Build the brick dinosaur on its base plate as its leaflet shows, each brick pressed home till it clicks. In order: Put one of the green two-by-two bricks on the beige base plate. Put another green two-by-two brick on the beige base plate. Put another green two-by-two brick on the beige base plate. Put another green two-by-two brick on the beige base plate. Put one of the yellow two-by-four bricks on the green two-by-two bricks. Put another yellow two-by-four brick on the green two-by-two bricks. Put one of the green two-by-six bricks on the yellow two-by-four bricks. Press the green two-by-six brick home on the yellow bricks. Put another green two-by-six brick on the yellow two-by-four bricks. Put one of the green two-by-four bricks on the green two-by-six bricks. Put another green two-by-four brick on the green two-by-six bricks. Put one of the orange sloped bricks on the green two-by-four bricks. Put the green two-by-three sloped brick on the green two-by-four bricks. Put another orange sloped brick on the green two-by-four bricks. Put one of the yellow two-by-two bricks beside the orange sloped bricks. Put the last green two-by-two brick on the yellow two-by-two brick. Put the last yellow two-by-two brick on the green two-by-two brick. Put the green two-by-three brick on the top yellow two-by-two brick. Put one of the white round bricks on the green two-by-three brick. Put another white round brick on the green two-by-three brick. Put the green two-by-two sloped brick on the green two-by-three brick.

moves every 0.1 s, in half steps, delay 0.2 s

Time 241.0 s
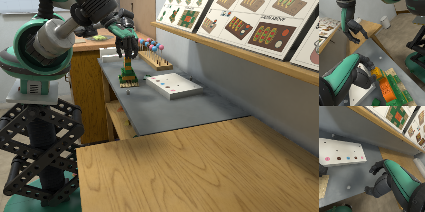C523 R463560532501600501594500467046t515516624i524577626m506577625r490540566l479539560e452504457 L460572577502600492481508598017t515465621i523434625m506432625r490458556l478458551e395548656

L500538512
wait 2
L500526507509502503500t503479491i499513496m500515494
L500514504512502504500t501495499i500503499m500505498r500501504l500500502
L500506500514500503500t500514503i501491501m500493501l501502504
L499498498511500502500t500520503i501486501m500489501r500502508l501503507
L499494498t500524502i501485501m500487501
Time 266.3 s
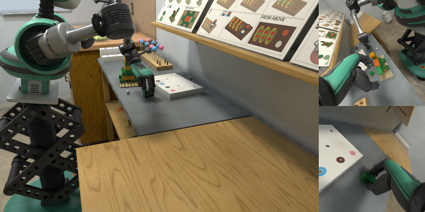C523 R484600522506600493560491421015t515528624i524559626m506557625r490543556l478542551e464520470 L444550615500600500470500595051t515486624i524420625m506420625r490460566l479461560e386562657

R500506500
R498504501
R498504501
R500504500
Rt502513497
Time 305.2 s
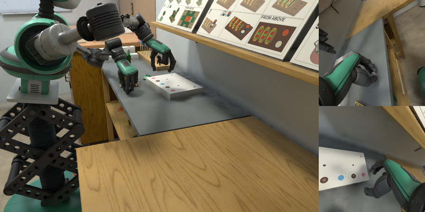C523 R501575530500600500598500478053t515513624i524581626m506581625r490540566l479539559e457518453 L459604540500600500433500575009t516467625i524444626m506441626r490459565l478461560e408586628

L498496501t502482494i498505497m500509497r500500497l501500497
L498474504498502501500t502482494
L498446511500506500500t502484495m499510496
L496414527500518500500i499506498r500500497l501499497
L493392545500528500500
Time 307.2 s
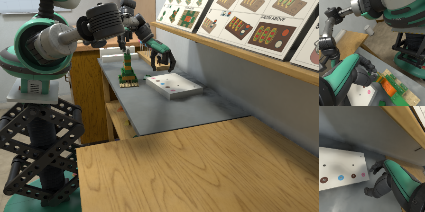C523 R501575530500600500597500478053t515513624i524581626m506581625r490540566l479539559e457518453 L454561578500600500511500599005t516464624i523447625m505442626r490457556l478459551e408559645

hold
hold
hold
hold
L504498500494500499500
L507498500491500497500t499486495
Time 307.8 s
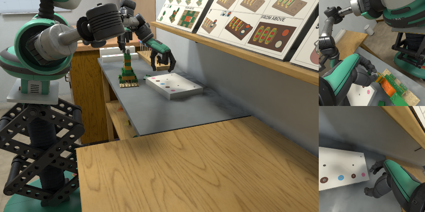C523 R501575530500600500598500478053t515513624i524581626m506581625r490540566l479539559e457518453 L454562578500600500511500599005t516464624i523447625m506441626r490457556l478458551e408559645

L507500500492500498500
L504502500
L503504498
L501504497
L501506497
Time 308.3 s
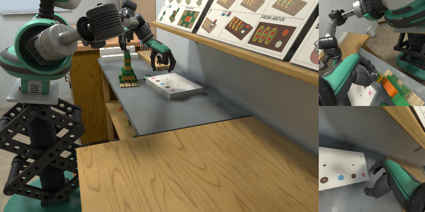C523 R501575530500600500598500478053t515513624i524581626m506581625r490540566l479539559e457518453 L456562578501600495511505599005t516465624i523447625m506441626r490457555l478458551e407561645

L501506497
L500506496
L500506496t498485495i500504498m500512494
L499506498t498483494m500513494
Lt499481493i499505498m499514493
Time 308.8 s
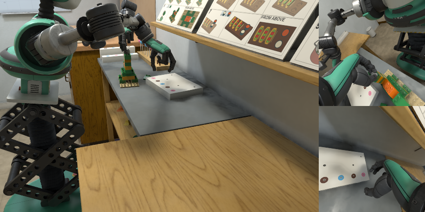C523 R501575530500600500598500478053t515513624i524581626m506581625r490540566l479539559e457518453 L456563577501600496511504599005t516465624i523448625m506441626r490457555l478458551e407561645

L498506501t499480492
L498508501
L500508500
L502510499
L502512499
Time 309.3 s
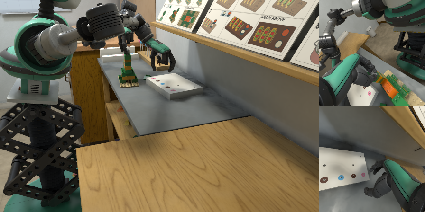C523 R501575530500600500598500478053t515513624i524581626m506581625r490540566l479539559e457518453 L456564577501600495511504599004t515464624i523448624m505442626r490457556l478458551e407562645

L500514500
hold
hold
L502508499t499485495i499502499m500511495
L502504499t500495499i500501500m500504499
L502502499t500501500i500499500m500499500
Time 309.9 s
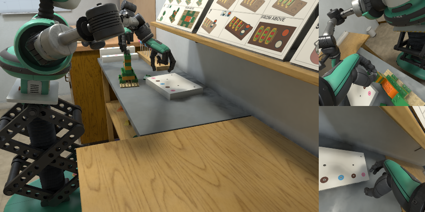C523 R500575530500600500598500478053t515513624i524581626m506581625r490540566l479539559e457518453 L456564577501600495511505599003t515464624i523449624m505442625r490457555l478458551e407562645

L502500499t500501500i500499500
Lt500502500i500498500m500498500
R499500503 L500496500t500502500i500497500m500498500
R494506523500504500500 L498474501t500505500i501492500m500495500r500501501l500501501
R485516550500508500500 L494454506t500508500i500485500m501493500r500501502
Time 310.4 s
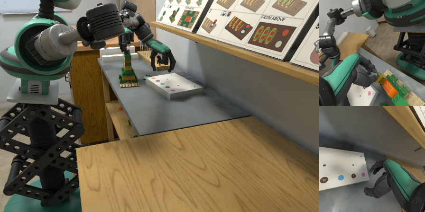C523 R501575530500600500598500478053t515513624i524581626m506581625r490540566l479539559e457518453 L456564577501600496511504599008t515466624i523447624m504440626r490457555l478458551e407562645

R474528586500512500500 L471466528t500505500i500488501m501495500r500500505l500501504
R467536612500516500500e533492621 L446496554502500499500t500503500i500493501r500501504l501501504
R462538626500518500500 L431534570503500501500m501500500r500501507l501501506
R461538628500520500500 L430558572503502501500e393518552
R461540625502520499500 L429572567504502502500r500501505l500500503
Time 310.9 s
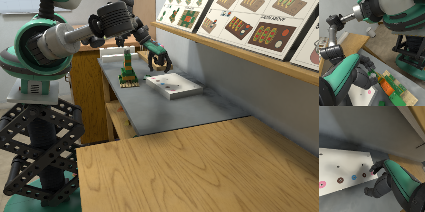C523 R497580545500600500595500470053t515513624i524581626m506581625r490540566l479539559e463517470 L451558582501600496511504599025t515473624i524433625m505433626r490458560l478460554e403560649

R463538624502518499500 L430572564r500500502l500500502
R462540622502518499500 L428572565
R464536618502518499500e469550629 L431570566503500501500
R468532599502514499500e471566602 L435564561504502502500
R477528572502510499500e476568573 L445556552
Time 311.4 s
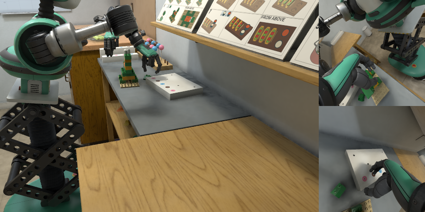C523 R487590577499600499589500454053t515513624i524581626m506581625r490540566l479539559e463523507 L433575600501600498512502599026t515474624i524433625m506433626r490460566l478461559e373562660

R488522544502506499500e482552545 L460542538
R493518526502504499500e487534528 L473532525
R496508512e494516513 L485516514
R498504504
hold
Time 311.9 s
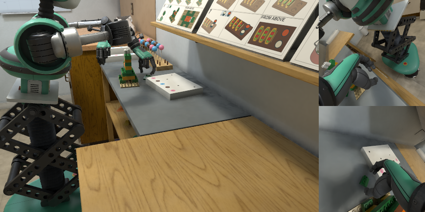C523 R482597595500600499584500446053t515513624i524581626m506581625r490540566l479539559e457537525 L420588612500600500513500599026t515474624i524433625m506433626r490460566l478461559e348543662

hold
L499500498
hold
R500502500t500503500i500497500m500497500
R503516501t500505500i500495500m500495500e500518500
R504530500t500505500i500495500m500495500e502536499
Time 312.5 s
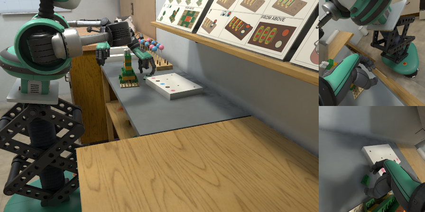C523 R482597595500600500584500446053t515513624i524581626m506581625r490540566l479539559e457537525 L419589613500600500512500599026t515474624i524433625m506433626r490460566l478461559e347541662

R502534499t500505500i500494500m500495500e502538499
R501528497t500504500i500494500m500495500e502530499
R501516497t500504500i500494500m500495500
R500506500t500504500i500493500m500495500
Rt500504500i500493500m500495500
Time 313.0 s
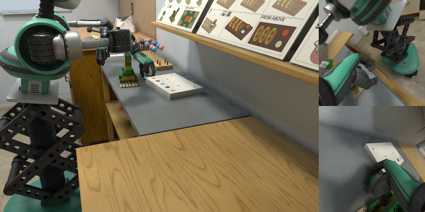C523 R483604595500600500584500446038t515520624i523572626m506573625r490540566l479539559e457544525 L419589613500600500512500599026t515474624i524433625m506433626r490460566l478461559e347541662

Rt500504500i500493500m500495500
Rt499500500i500498500m500495500
R499496498i500499499m500498500
R497476495500498500500t501516496i499491497m500494497r500500499l500500499
R492448491500494500500t503531490i498484495m500489495r500500497l501500497
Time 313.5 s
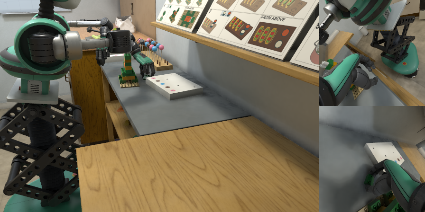C523 R483604595500600500584500446029t515521625i524565626m506566626r490540566l479539559e457545525 L419589613500600500512500599026t515474624i524433625m506433626r490460566l478461559e347541662

R483416480500484500500t505541483i497479493m499483492
R471394466500472500500t505539484r500500497
R466376458500466500500t505539484i497478492m499482492r500500497l501500498e522406434
R465368456498464501500l500500498e503372434
R463364457498464501500t505538484r500500497l500500498e486364430
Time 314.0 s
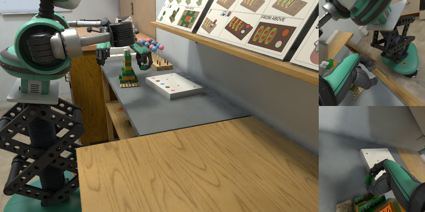C523 R478586590500600500591500458025t515525624i524565626m505566625r490540563l479539556e461536518 L419589613500600499512500599026t515474624i524433625m506433626r490460566l478461559e347541662

R460366457498464501500r500500497l500500498e477378427
R455390448498460501500e480412418
R450422442497454502500r500501498l500501498e489446409
R452472443498454504500
R457514452499458503500
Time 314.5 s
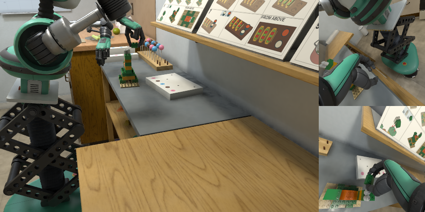C523 R468555578501600500600499491025t515524624i525564626m506565625r490540559l479539553e458507499 L419589613500600499512501599026t515474624i524433625m506433626r490460566l478461559e347541662

R468538466498470501500t506539484r500501499l500501499
R480540480498482501500
R492532491
R495524496501498502500r499501499l500501499
R499512498
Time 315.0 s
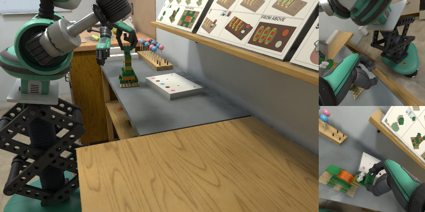C523 R459560569500600499598500518025t515524624i525564626m506565625r491541557l478541551e460507484 L419589613500600500512500599026t515474624i524433625m506433626r490460566l478461559e347541662

hold
R500500500i495478491r500502499
hold
hold
hold
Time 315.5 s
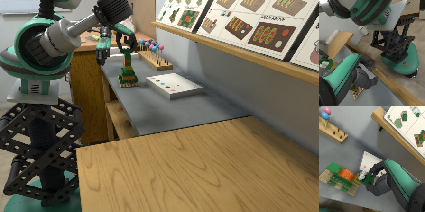C523 R459562569500600500598500518025t515524624i524564626m506565625r490543556l478542551e461509483 L419589613500600500512500599026t515474624i524433625m506433626r490460566l478461559e347541662

hold
R503500505502504499500
R504502509503510498500
R503502508503508498500
hold
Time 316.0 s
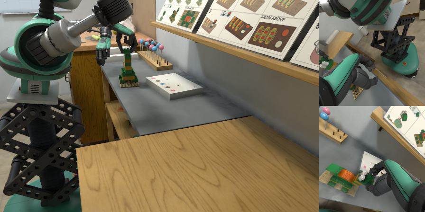C523 R460562570500600501599500516025t515524624i524564626m506565625r490543556l478542551e461509484 L419589613500600500512500599026t515474624i524433625m506433626r490460566l478461559e347541662

R501500502
R501502502
R501504502
R501504502
R501504502
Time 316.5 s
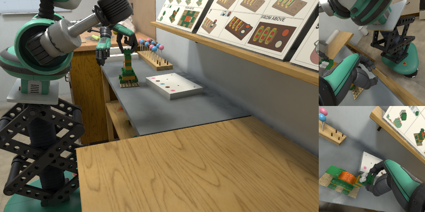C523 R460563571501600502599499514025t515524624i524564626m506565625r490543556l478542551e461509485 L419589613500600500512500599026t515474624i524433625m506433626r490460566l478461559e347541662

R503504501
R503506501
R503506501
R502508499
R499508498
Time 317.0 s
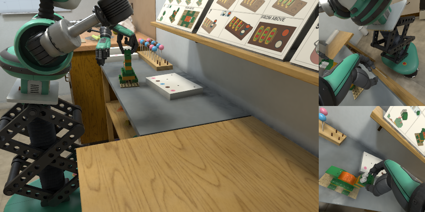C523 R460564571501600502599499514025t515524624i524564626m506565625r490543556l478542551e461509486 L419589613500600500512500599026t515474624i524433625m506433626r490460566l478461559e347541662

R499510498m500484493
R500512500
R500518500
R499520503
R499522503
R499524503
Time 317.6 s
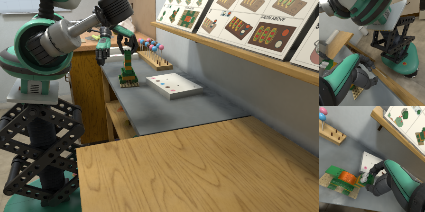C523 R460564571501600502599498514025t515524624i524564626m507565625r490543556l478542551e461509486 L419589613500600500512500599026t515474624i524433625m506433626r490460566l478461559e347541662

R499524503t505539484i497479492m498483493
hold
R499524503
hold
Rt504530490i498484495m500487495 L499498503t500503500i500497500m500497500
R500516500t501511498i499494499m500495499 L491492508t500508500i500491500m500491500
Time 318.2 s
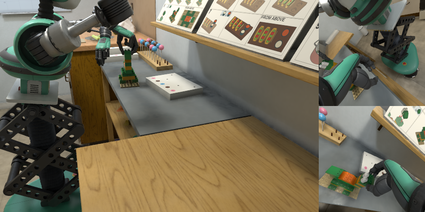C523 R460565571502600503599498513025t514524624i524564626m505565625r490543556l478542551e461510486 L419589612500600500512500599026t515474624i524433625m506433626r490460566l478461559e347541662

R500508500t500499500i500501500m500501500 L478484514t500514500i500486500m500486500
R499502498t500499500i500501500m500501500 L464476521t500517500i500483500m500483500e454420477
R499498498t500499500i500502500m500502500 L452470526t500518500i500483500m500483500
Rt500499500i500502500m500502500 L451472524t500518500i500483500m500482500
R499492498t501496500i500507500m500506500r500499501l500499501 L460478519t500517500i500485500m500482500
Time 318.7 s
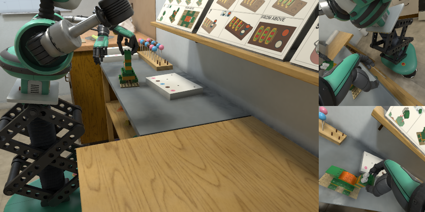C523 R460565571501600502599499514029t513522624i524565626m505566625r490543556l478542551e461510486 L415586615500600500512500599052t515486624i524419626m506419626r490460566l478461559e342530660

R501474497t501492499i500511499m500511500r500499502 L476488511t500515498i500489499m500485499
R505454490t501489499i500515499m501515500r500498506l501498505 Li500493499
R517454453t501486500i500517499m501518500r500499504l501499504 Lt500504499i500495499
R531466411t500485500i500518500m501518500r500498507l501499506 Lm500499500
R540480384498500501500t500483500i500518500m500518500 L501500497501500502500
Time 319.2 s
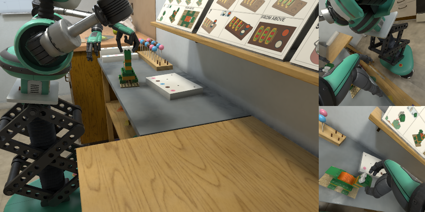C523 R460560570501600502599499514048t514514624i524577625m505578625r490542558l478541552e460508484 L406581619501600500512500599096t515511623i524397625m506395625r490460566l478461559e332519653

R541486376t500483499i500516499m500517500r500499504l500499504e475524369
R541490376t501487499i500511499r500500502l500500502e462530370
R541490376i500506499l500500501
R541492379496500500500
R540490381
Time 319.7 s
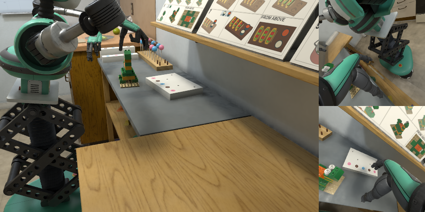C523 R470554543501600502599499514096t515490623i524604625m506605625r490540565l478539559e455513454 L407581619500600500512500599096t515513623i524395625m506394625r490460566l478461559e333519653

R533494400
R525498424498502501500
R515500460
hold
hold
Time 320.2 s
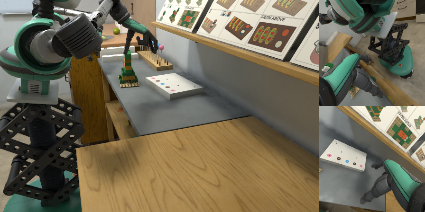C523 R478553516500600501599500514096t516487623i524603625m506606625r490540566l478539559e442525430 L407581619500600500512500599096t515513623i524395625m506394625r490460566l478461559e333519653

hold
hold
hold
hold
hold
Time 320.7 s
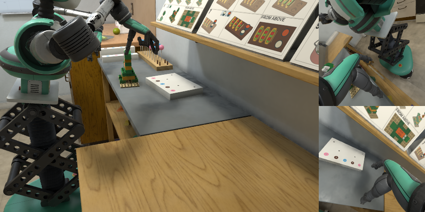C523 R479553514500600500599500513096t516487623i524603625m506606625r490540566l478539559e441526429 L407581619500600500512500599096t515513623i524395625m506394625r490460566l478461559e333519653

hold
hold
hold
hold
hold
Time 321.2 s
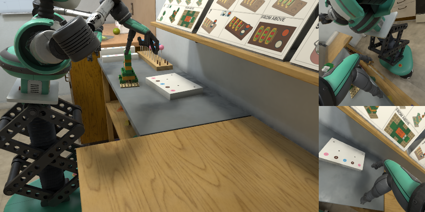C523 R479553514500600500599500513096t516487623i524603625m506606625r490540566l478539559e441526429 L407581619500600500512500599096t515513623i524395625m506394625r490460566l478461559e333519653

done
